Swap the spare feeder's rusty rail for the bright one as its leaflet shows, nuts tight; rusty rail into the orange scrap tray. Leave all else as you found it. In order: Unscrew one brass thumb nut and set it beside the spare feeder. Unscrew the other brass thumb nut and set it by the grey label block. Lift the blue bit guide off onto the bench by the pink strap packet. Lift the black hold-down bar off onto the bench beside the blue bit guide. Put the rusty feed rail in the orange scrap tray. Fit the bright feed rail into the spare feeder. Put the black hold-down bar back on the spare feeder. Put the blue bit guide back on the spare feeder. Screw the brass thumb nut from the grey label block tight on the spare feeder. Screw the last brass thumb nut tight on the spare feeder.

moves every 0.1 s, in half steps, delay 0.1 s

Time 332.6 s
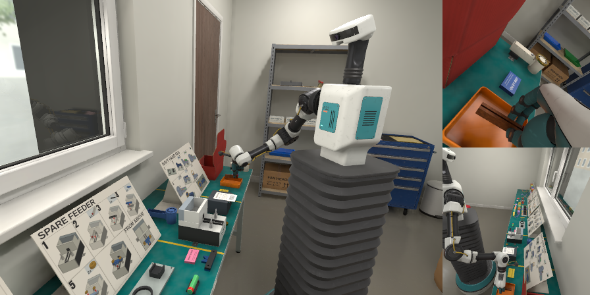C516 R532652619498600504524496597007t515537624i523558625m506558624r490543556l478542551e603575590

R500530496505498503500
R499520497
R501512498502500501500
R501508498
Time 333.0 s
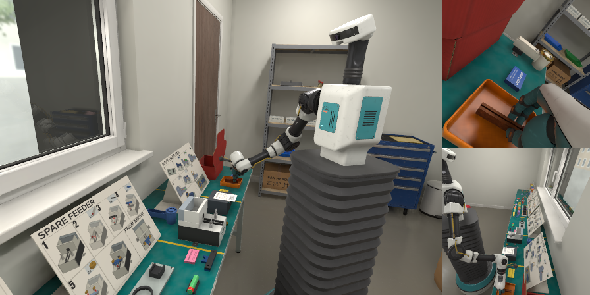C516 R532660619496600507523494597007t515537624i523558625m506558624r490543556l478542551e603581583

R501506498
R499502497
R499500497
hold
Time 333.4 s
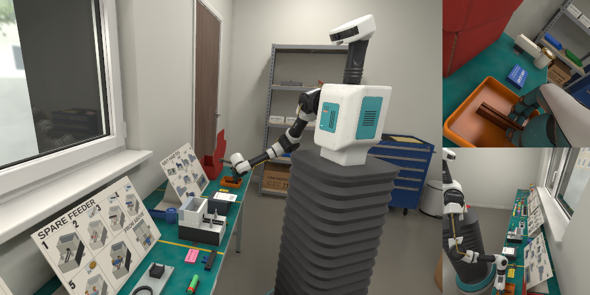C516 R532662619496600507524494597007t515537624i523558625m506558624r490543556l478542551e602583582

hold
Rt501518493i498489495m500492496
Rt500506498i499496499m500497499
R501496498500498500500t500499500i500501500m500501500
R500494500t500497500i500503500m500503500
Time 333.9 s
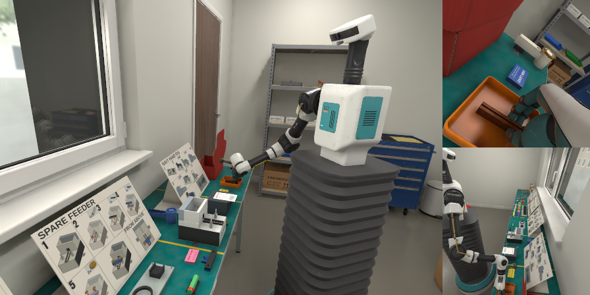C516 R532662619496600507524494597008t515536624i523559625m506559625r490543556l478542551e602583581

R500484500t500496500i500505500m500505500
R497468501502500501500t500490500i500509500m500510500r500498504l500499504
R490444497t500492500i500507500m500507500r500499503l500499503
R481428486499500502500r500498506l501498505
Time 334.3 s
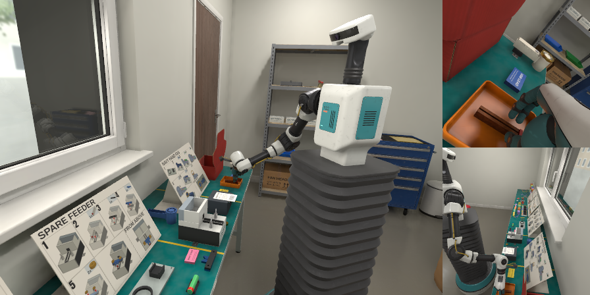C516 R531657619495600508523494597024t515528624i523566625m506567625r490542558l478541553e603581584

R465420469499498502500r500499504l500500503
R452420457499496502500l500500503
R444422450499494502500i501500500r500500502
R444422450499494502500r500500502l501500502
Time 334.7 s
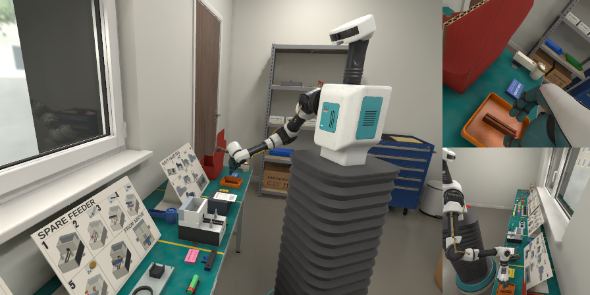C516 R523641612493600507521494598028t515525624i523568625m506568625r490540562l478540557e601574591

R446420451500494504500r500500502
R447418452499494506500r500500502
R451420454496494507500r500500502l500499501
R454422456496494507500
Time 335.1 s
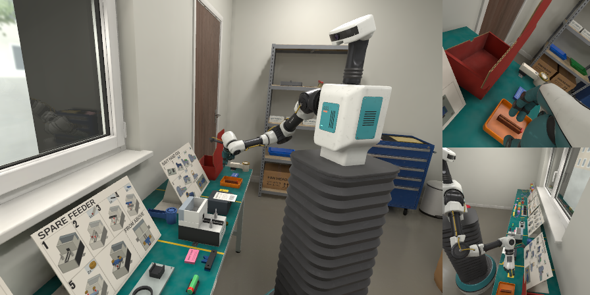C516 R512624602489599506517496599028t515525624i524568625m506568625r490540565l479540559e593573590

R462430463496494507500
R469442470496494507500
R476458478497496505500
R484472483498498503500
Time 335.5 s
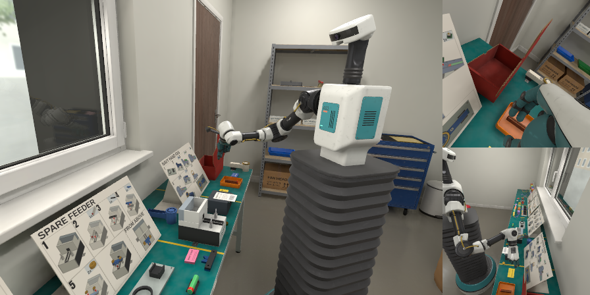C516 R504611595484599502513500599028t515525624i524568625m506568625r490540566l478539559e587570590

R492484490
hold
hold
hold
B500499503
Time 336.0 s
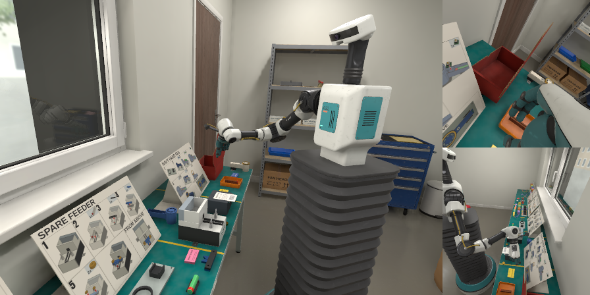C516 R502609594483599501512501599028t515525624i524568625m506568625r490540566l478539559e585571590

B500498511
B501496523
B501494536
B502492548
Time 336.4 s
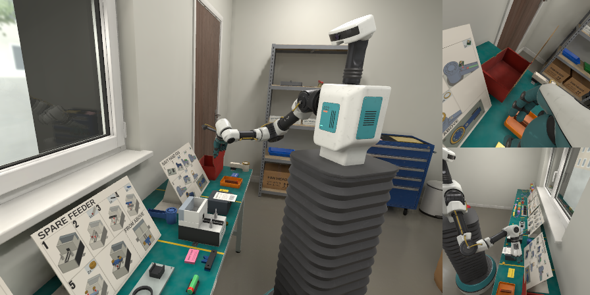C516 R497608589483599501507501600028t515525624i524568625m506568625r490540566l478539559e581571589

B502491557
B502490565
R500496496 B503489571
B503488575
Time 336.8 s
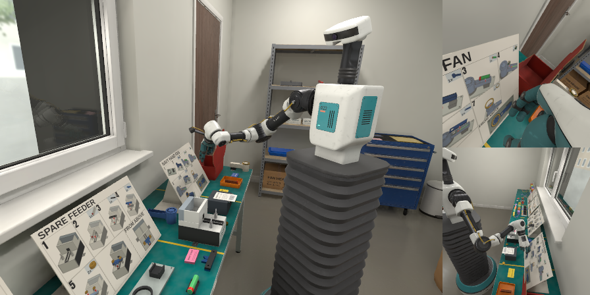C516 R478609568483599498489501599028t515525624i524568625m506568625r490540566l478539559e562571584

B503488578
B503489577
B503489574
B503489570
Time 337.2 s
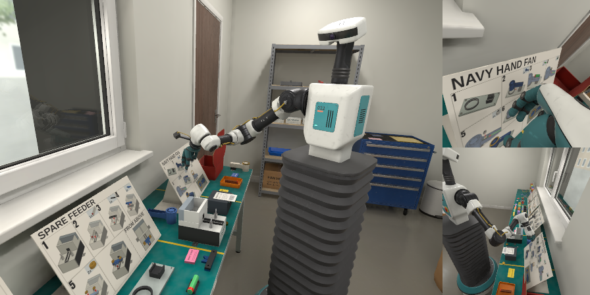C516 R460609537485599494467501594028t515525624i524568625m506568625r490540566l478539559e539571571

B503490564
B502491555
B501493545
B501495534
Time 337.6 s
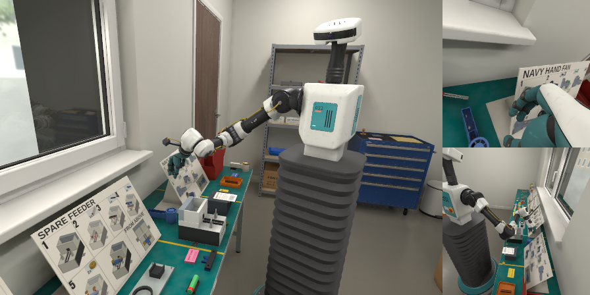C516 R451609509486599491450501587028t515525624i524568625m506568625r490540566l478539559e521571557

B501496522
B500498510
hold
hold
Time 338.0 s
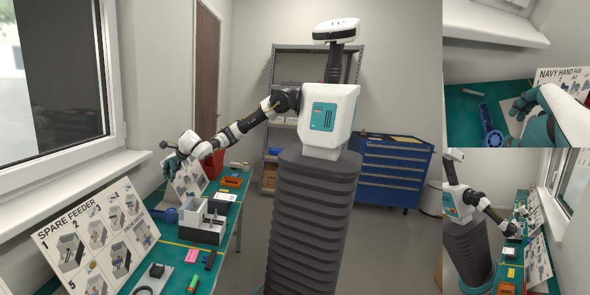C516 R450609500486599490445501584028t515525624i524568625m506568625r490540566l478539559e516571550

B500500500
R501504498e499504502
R501518498e499516502
R501534498e499532502
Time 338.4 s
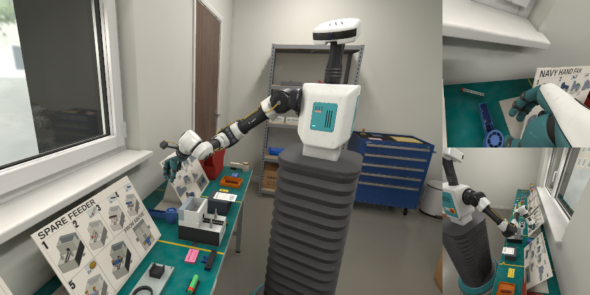C516 R450610500486599490445501584028t515525624i524568625m506568625r490540566l478539559e516571550

R501546498e500544500
R502550497e501548498
R502542497e497542501
R501536498e493534503
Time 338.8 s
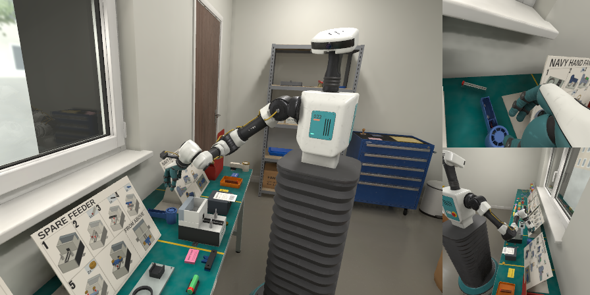C516 R450620500487599490445501584028t515525624i524568625m506568625r490540566l478539559e517580550

R501534498e492530505
R501534498e492530505
R503534499e491528506
R503534499e491526506
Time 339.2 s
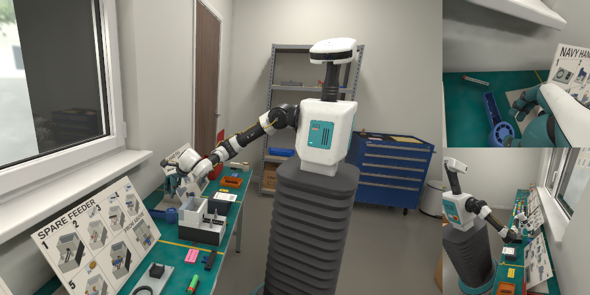C516 R450629500486599490445501584028t515525624i524568625m506568625r490540566l478539559e516588551

R501534498e491524506
R501532498e489522507
R501528498e484514511
R501516498e477498514
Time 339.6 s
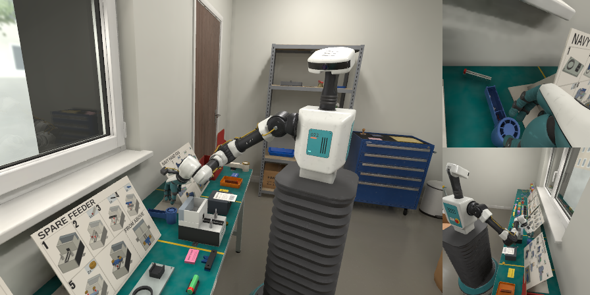C516 R450637500486599490445501584028t515525624i524568625m506568625r490540566l478539559e514594552

hold
hold
R503494499
hold
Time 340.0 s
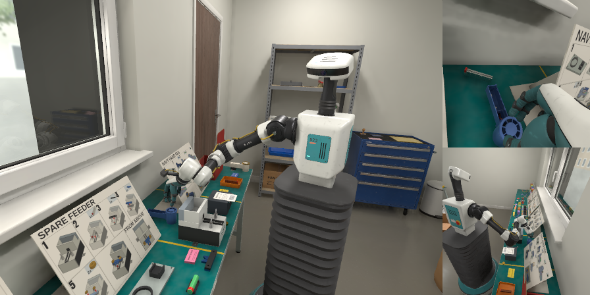C516 R450638500486599490445500584028t515525624i524568625m506568625r490540566l478539559e511593554

hold
R483502501500498500500
R463504503498494499500
R446506504496490500500
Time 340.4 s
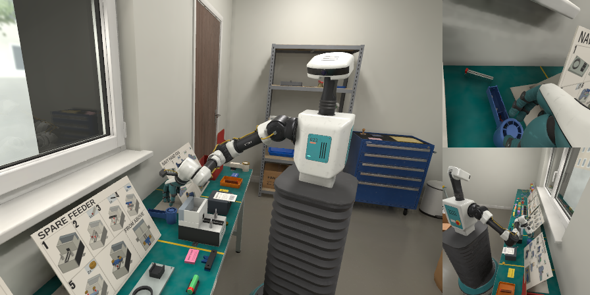C516 R447638500487599490444501583028t515525624i524568625m506568625r490540566l478539559e511593553

R432506508493488500500
R424508513492486502500
R424512517492486502500
R427516524492488502500
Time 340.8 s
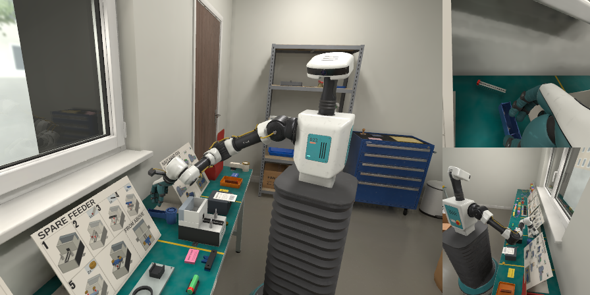C516 R432641502488598484437505577028t515525624i524568625m506568625r490540566l478539559e508590553

R432516527493492503500
R438518533493492503500
R442524537495492501500
R447530538495492501500
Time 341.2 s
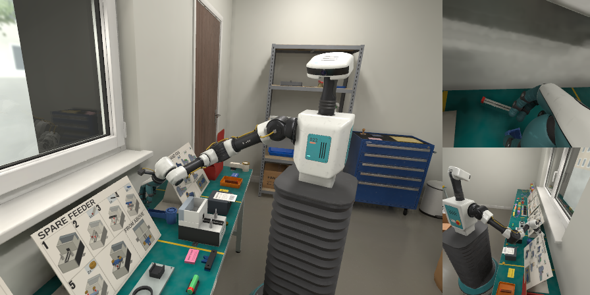C516 R419645507489597479432509573028t515525624i524568625m506568625r490540566l478539559e507590550

R452536532496492502500
R464532520499494502500
R476528509499496502500
R487522502
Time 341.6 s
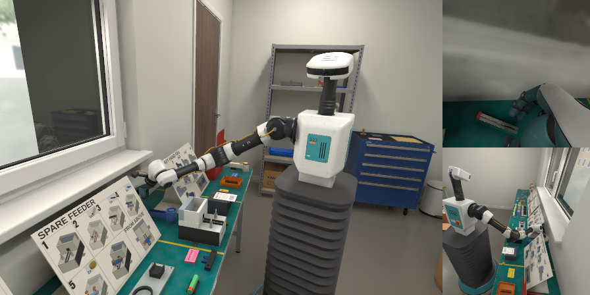C516 R408653514491596475428511569028t515525624i524568625m506568625r490540566l478539559e506595542

R498516499502498501500
R503506499
hold
hold
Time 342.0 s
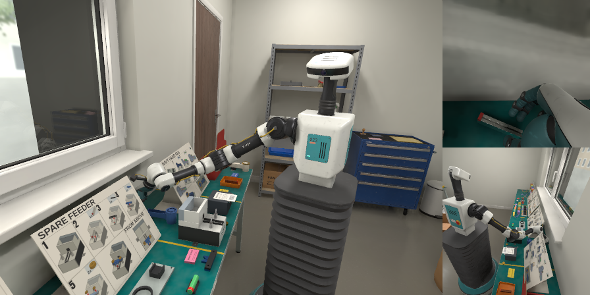C516 R407656514491596475427510568028t515525624i524568625m506568625r490540566l478539559e507597538

hold
hold
R503496502
R505494503
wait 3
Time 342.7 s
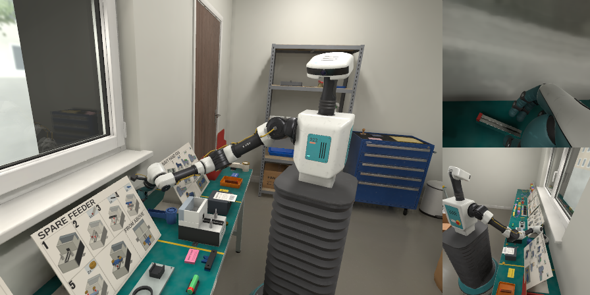C516 R407656514491596475427510568028t515525624i524568625m506568625r490540566l478539559e507597538

R501506498
R502516497
R504520498
R503514499499500502500
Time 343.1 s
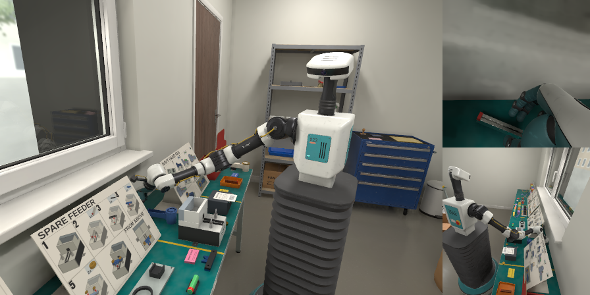C516 R407658514491596475427510568028t515525624i524568625m506568625r490540566l478539559e507598536

R503512499
R503510502
R504506500
R503502499
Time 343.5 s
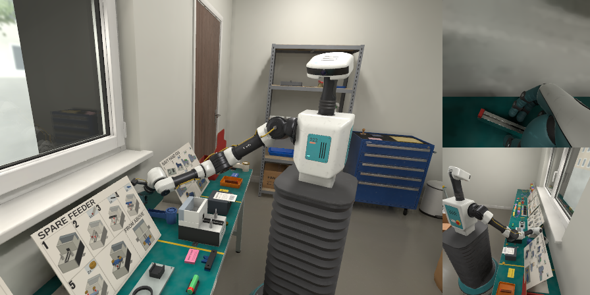C516 R407662514490596475427510568028t515525624i524568625m506568625r490540566l478539559e507600534

hold
hold
R504496500
hold
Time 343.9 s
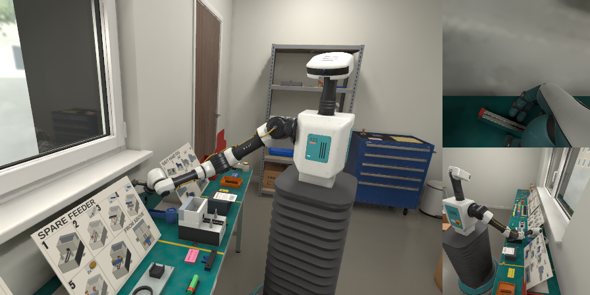C516 R407662514490596475427510568028t515525624i524568625m506568625r490540566l478539559e508600533

Rt500504500i500496500m500496500
hold
Ri500495500
Rt500503500i500495500m500496500
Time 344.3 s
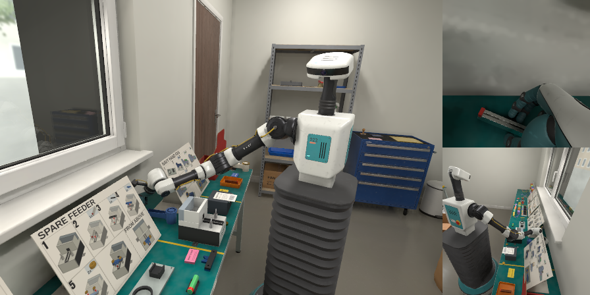C516 R407663514490596475427510568023t515528624i524565625m506565625r490540566l478539559e508601534

Rt500503500i500495500
Ri500495500m500496500
Rt500503500i500495500m500496500
Rt500503501m500496501
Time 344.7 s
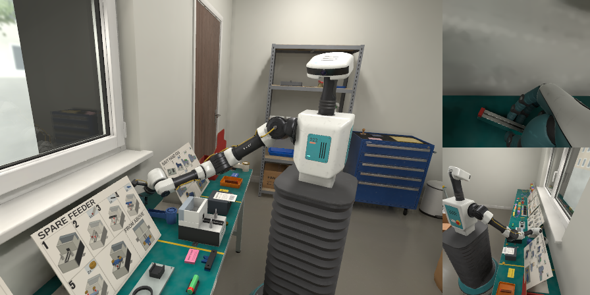C516 R407663514490596475427510568014t515531624i524559625m506561625r490540566l478539559e508601534

Rt500503501i499500500m500496501
Rt500503499i499497499m500499499
Rt501514495i498492497m499494496r500500498l501500498
Rt503523490i498487495m499490494r500500497
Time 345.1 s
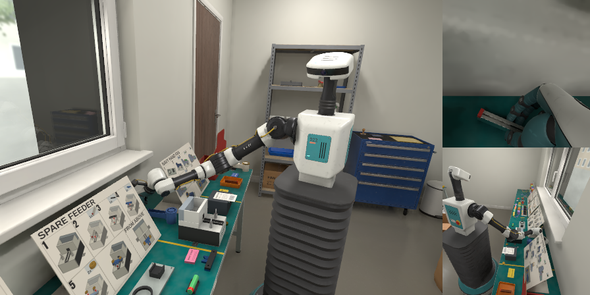C516 R407662514490596475427510568010t515533625i524558626m506559626r490540566l478539559e508600534

R503492499t503525489i497486494m499489494r500500497l501501497
R503478499m500488494r500500497
R504462500t503524490i497485494r500500497l500500498
R506438501r500500497l500500498
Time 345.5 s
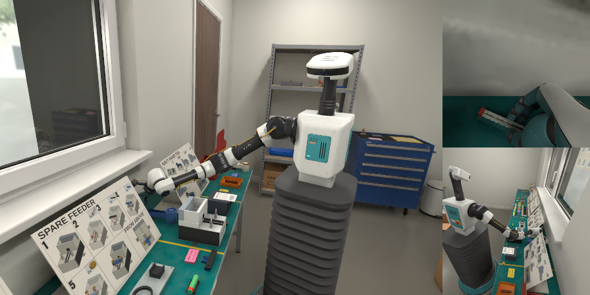C516 R407662514490596475427510568007t515536623i524557625m506558624r490540563l479540556e507600534

R514422499r500500497l500500498
R533424485499502497500
R554438469501502491500r500501497l500501498
R565450458503502488500
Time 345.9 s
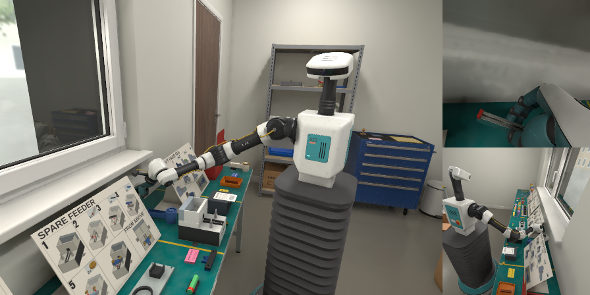C516 R410648513490596475428510569007t515536624i525556625m507558624r490540559l479540554e506592545

R570460458505502484500
R571466461505502484500r499501499l500501499
R573468465507500485500
R574470467509500485500
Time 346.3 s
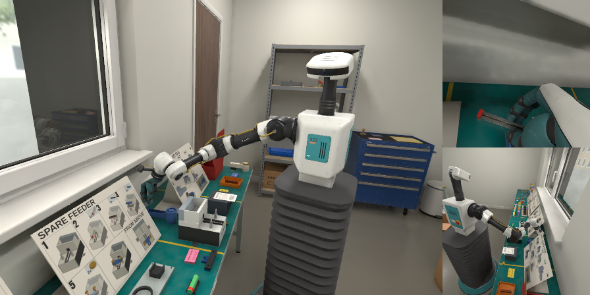C516 R422641505498598478430514570007t515536624i525556625m507558624r490541557l478541552e505585551

R576470467509500485500r500501499l500500499
R577470465509500489500
R575474461507498492500
R558484444497500501500
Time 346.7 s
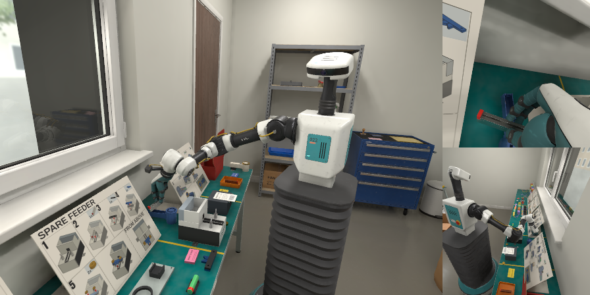C516 R440635498508599485432516571007t515536624i525556625m507558624r490542556l478542551e504583552

R536494426489500510500
R516504416484500514500
R505508414483502516500
R503510415484504514500
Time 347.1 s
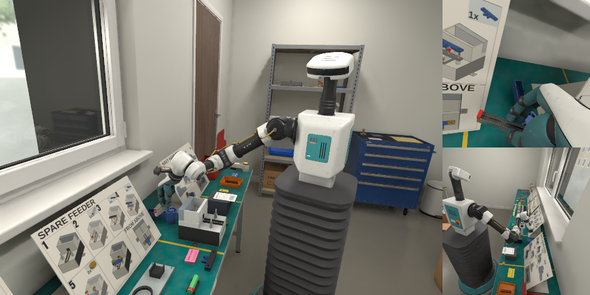C516 R448634484503598480431517570007t515536624i525556625m507558624r490542556l478542551e511602540

R505510414486506515500
R511512416491510515500
R519516418494514513500
R529524426498524511500
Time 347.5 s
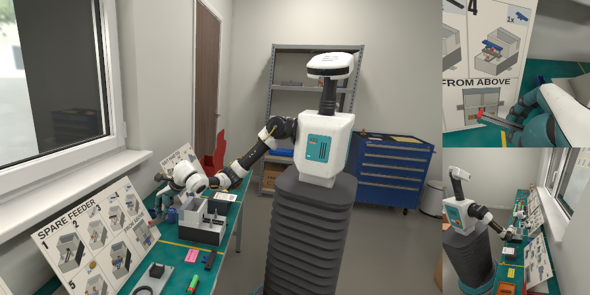C516 R449637465492595471432516572007t515536624i525556625m507558624r490542556l478542551e521616517

R538532437504534509500
R547542461512544507500
R552550485515550507500
R546546498515542507500
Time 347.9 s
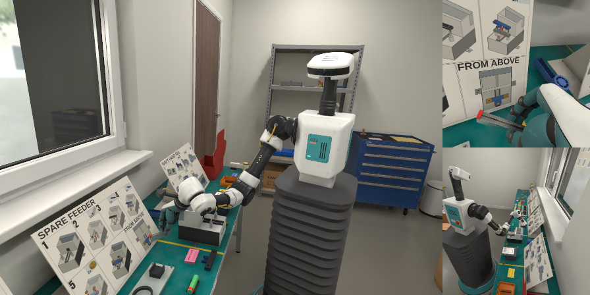C516 R454643452481595475446512583007t515536624i525556625m507558624r490542556l478542551e533621494

R538536500513530506500
R523524500507516504500
R511520502
R502510504
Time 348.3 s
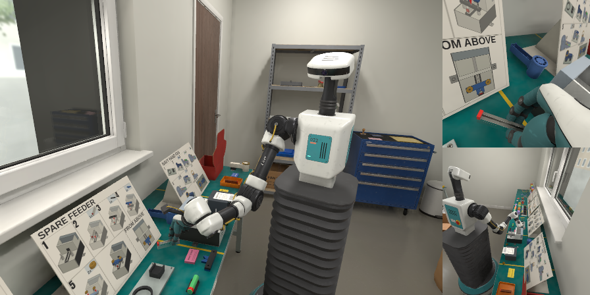C516 R463653452472596491471500596007t515536624i525556625m507558624r490542556l478542551e540622487

R502500501500500500500
hold
hold
R502510501499500497500
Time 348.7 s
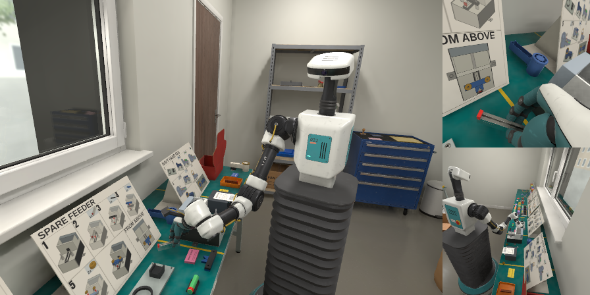C516 R463655452472596492472500596007t515536624i525556625m507558624r490542556l478542551e540622487

R501522503498500496500
R499524502499500495500
R499516502497500493500t504524490m498488495r500501500
R502510501
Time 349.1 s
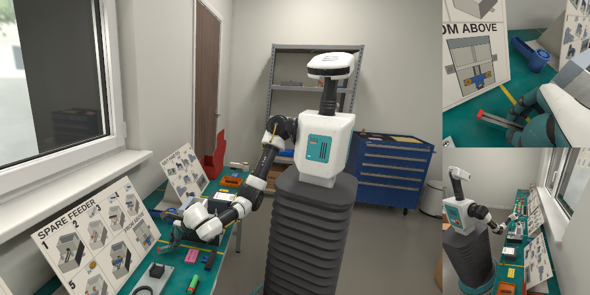C516 R463659452474596491472501596007t515536624i525556625m507558624r490542556l478542551e539622487

R503508502
R504506500
R503504499
Rt504523491i496487495m499490495
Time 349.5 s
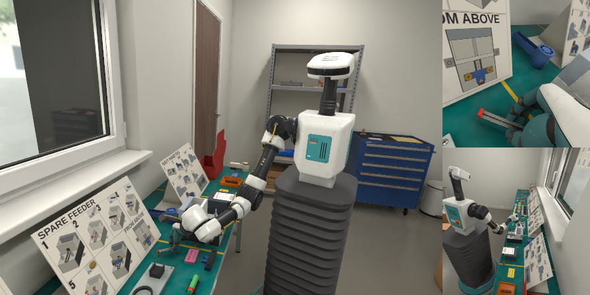C516 R463662452477597490472503596007t515535624i525556625m506558625r490543556l478542551e539622487

hold
hold
Rt502511497i499493498m500495498
Rt501500500i501500500m501500500
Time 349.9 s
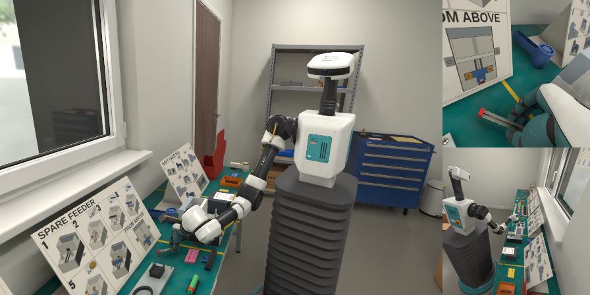C516 R463663452477597490472503596007t515535624i523556626m506558625r490543556l478542551e539621487

Rt500498500i501502500m500502500
R502496501500498500500t500496500i500504500m500504500
R502484501t500491500i500512500m500510500r500499502l500499501
R500470500501500498500i500511499r500500504l501498505
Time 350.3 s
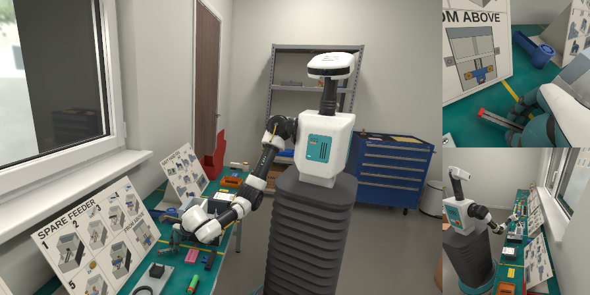C516 R463663452477597490472503596012t515532624i524559626m506560625r490543556l478542551e539622488

R491454495507498488500t500495500i500506499m500505500r500499504l501499504
R481448489515494476500t500499500i500501500r500497504l501498504
R465462484519490472500r500497504l500499504
R454486479518486474500r500499505l500500504
